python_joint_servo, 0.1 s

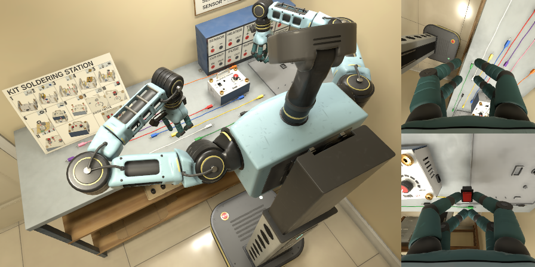R joints 90 40 -91 70 97 -103 117, 520 -270 138, -27 -2 -96, 5 -100 1, 16, tips 19 -17 130, 19 14 131, -19 6 131, -19 -7 131. L joints 141 77 -121 143 -69 93 84, 296 239 221, 0 0 -100, 94 34 0, 21, tips 18 18 131, 19 -19 131, -19 -19 131, -19 19 131. Torso joints 671. Base. Camera -211 353 963, 51 -20 -84, -43 -90 -5
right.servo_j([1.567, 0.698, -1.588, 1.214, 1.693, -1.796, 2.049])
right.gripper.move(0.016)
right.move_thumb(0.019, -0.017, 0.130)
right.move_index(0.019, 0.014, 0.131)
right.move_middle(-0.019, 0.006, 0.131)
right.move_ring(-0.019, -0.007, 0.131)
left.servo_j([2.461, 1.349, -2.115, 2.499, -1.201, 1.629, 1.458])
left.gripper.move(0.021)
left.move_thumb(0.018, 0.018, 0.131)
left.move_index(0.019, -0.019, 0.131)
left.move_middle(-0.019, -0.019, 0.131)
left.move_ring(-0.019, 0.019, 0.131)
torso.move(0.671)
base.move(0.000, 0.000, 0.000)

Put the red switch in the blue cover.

right.servo_j([1.561, 0.503, -1.580, 1.205, 1.734, -1.771, 2.226])
right.gripper.move(0.001)
right.move_thumb(0.019, -0.012, 0.129)
right.move_index(0.019, 0.006, 0.128)
right.move_middle(-0.019, -0.001, 0.128)
right.move_ring(-0.019, 0.001, 0.127)
left.servo_j([2.462, 1.351, -2.114, 2.499, -1.200, 1.629, 1.458])
left.move_middle(-0.019, -0.018, 0.131)
